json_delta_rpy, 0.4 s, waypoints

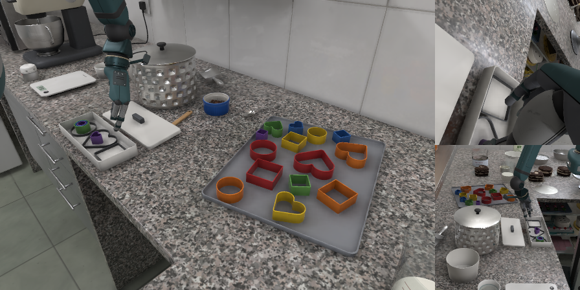R 348 287 81, -30 26 -92, -25 -95 -19, 38, tips 15 11 125, 15 84 126, 6 44 74. Base. Camera 190 -519 498, 43 71 -56, 84 -53 -3

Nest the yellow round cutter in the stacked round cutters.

{"arm": {"position": {"x": 103.4, "y": -69.6, "z": 11.3}, "rotation": {"roll": 20.2, "pitch": -6.9, "yaw": 15.3}, "grip": 0.43, "thumb": {"thumb_x": 0.2, "thumb_y": -3.0, "thumb_z": -0.2}, "index": {"index_x": 0.1, "index_y": 2.4, "index_z": -0.1}, "middle": {"middle_x": 0.0, "middle_y": 0.0, "middle_z": 0.1}}, "base": {"forward": -0.1, "left": 0.0, "turn_left": 0.0}}
